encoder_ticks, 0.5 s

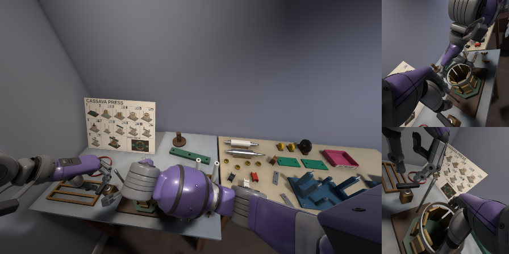R joints 49 7 -60 112 -1 -98 56, 413 71 133, 2 2 -100, 99 11 2, 96, tips 16 -20 118, 21 118 117, 4 118 119, -12 112 119. L joints 117 73 -115 120 96 -38 -20, 410 200 202, 0 0 -100, -50 87 0, 17, tips 15 -31 125, 24 -63 126, 6 -63 125, -10 -40 66. Torso joints 485. Base. Camera 138 -25 606, 73 -22 -65, -29 -96 0
2606,2133,1362,3327,2039,931,2686,96,16,-20,118,21,118,117,4,118,119,-12,112,119,3378,2875,740,3410,3136,1615,1824,17,15,-31,125,24,-63,126,6,-63,125,-10,-40,66,485,0,0,2048

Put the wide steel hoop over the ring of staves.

2611,2129,1367,3334,2044,917,2681,96,15,-11,121,20,112,120,5,115,119,-12,108,120,3377,2874,740,3410,3136,1616,1824,17,15,-31,125,24,-63,126,6,-64,125,-10,-41,65,485,0,0,2048
